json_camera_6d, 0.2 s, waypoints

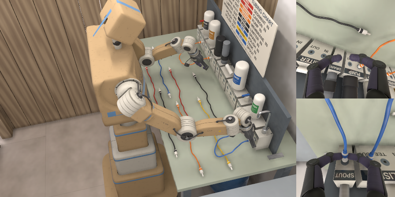R 517 213 1602, 40 57 72, -17 -73 66, 8, tips 0 -14 129, 0 11 130. L 331 -188 1924, 46 48 75, -58 -47 66, 17, tips 0 17 130, 0 -16 130. Base. Camera 1428, -7 -67 -74
{"right": {"position": [0.517, 0.213, 1.602], "rotation": [-0.903, 0.384, 0.192, -0.168, -0.728, 0.665], "gripper": 0.008, "thumb": [0.000, -0.014, 0.129], "index": [0.000, 0.011, 0.130]}, "left": {"position": [0.331, -0.188, 1.924], "rotation": [-0.672, 0.738, -0.062, -0.583, -0.474, 0.660], "gripper": 0.017, "thumb": [0.000, 0.017, 0.130], "index": [0.000, -0.016, 0.130]}, "base": [0.000, 0.000, 0.000]}

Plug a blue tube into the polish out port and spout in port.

{"right": {"position": [0.518, 0.213, 1.602], "rotation": [-0.903, 0.385, 0.192, -0.168, -0.728, 0.665], "gripper": 0.000, "thumb": [0.000, 0.000, 0.120], "index": [0.000, -0.010, 0.116]}, "left": {"position": [0.331, -0.188, 1.925], "rotation": [-0.672, 0.738, -0.063, -0.583, -0.474, 0.661], "gripper": 0.017, "thumb": [0.000, 0.017, 0.130], "index": [0.000, -0.016, 0.130]}, "base": [0.000, 0.000, 0.000]}
